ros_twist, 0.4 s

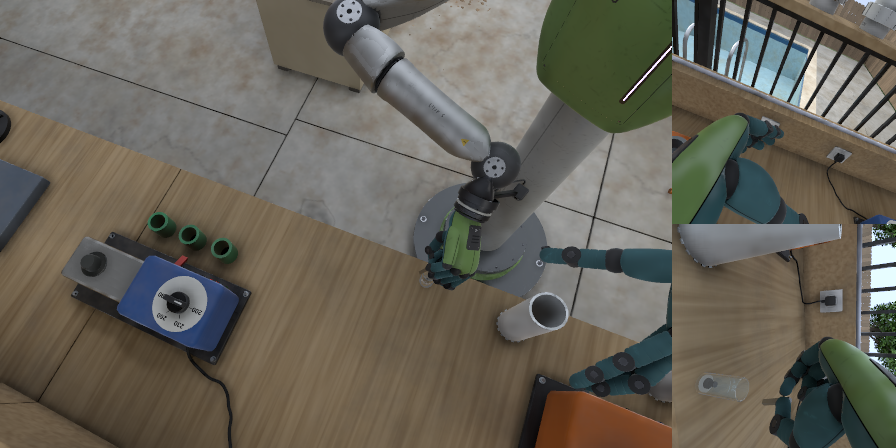R 514 55 108, 56 -30 -77, 47 88 0, 0, tips 18 36 106, 19 53 108, 7 44 68, -10 41 60, -21 40 54. L 541 205 445, 68 -49 -55, -56 -83 5, 96, tips 15 12 123, 21 -106 124, 4 -106 125, -13 -107 122, -28 -104 102. Camera 730 134 855, -18 -32 -93, -78 62 -7

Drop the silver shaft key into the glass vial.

right_twist: {linear: {x: -0.030, y: 0.016, z: -0.037}, angular: {x: 0.26, y: 0.35, z: 0.00}}
right_gripper: {position: 0.000}
right_thumb: {thumb_x: 0.000, thumb_y: 0.000, thumb_z: 0.000}
right_index: {index_x: 0.000, index_y: 0.000, index_z: 0.000}
right_middle: {middle_x: 0.000, middle_y: 0.000, middle_z: 0.000}
right_ring: {ring_x: 0.000, ring_y: 0.000, ring_z: 0.000}
right_little: {little_x: 0.000, little_y: 0.000, little_z: 0.000}
left_twist: {linear: {x: 0.000, y: 0.000, z: 0.000}, angular: {x: 0.00, y: 0.00, z: 0.00}}
left_gripper: {position: 0.096}
left_thumb: {thumb_x: 0.000, thumb_y: 0.000, thumb_z: 0.000}
left_index: {index_x: 0.000, index_y: 0.000, index_z: 0.000}
left_middle: {middle_x: 0.000, middle_y: 0.000, middle_z: 0.000}
left_ring: {ring_x: 0.000, ring_y: 0.000, ring_z: 0.000}
left_little: {little_x: 0.000, little_y: 0.000, little_z: 0.000}
